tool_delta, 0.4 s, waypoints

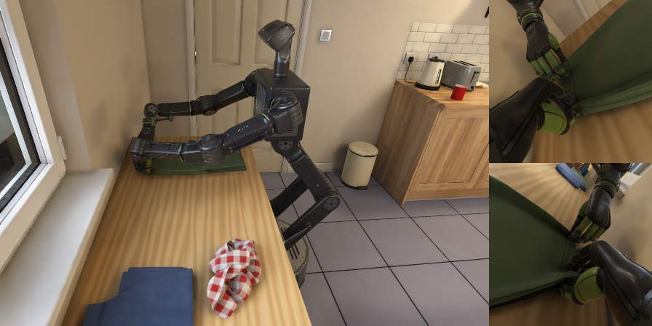R -412 753 1303, 0 99 -16, 1 -16 -99, 26, tips 15 26 124, 21 67 125, 4 68 125, -13 68 122, -28 70 110. L -392 756 1169, -4 99 11, 28 12 -95, 0, tips 21 -46 120, 23 -61 126, 5 -56 124, -13 -52 122, -27 -53 110. Base. Camera 1574, 3 51 86, 100 -5 0

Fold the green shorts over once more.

R501499507503500500501t500500500i500500500m500500501r500500500l500500500 L501501505499500500500t499472483i496526489m500510495r500500500l500500500 B500500500
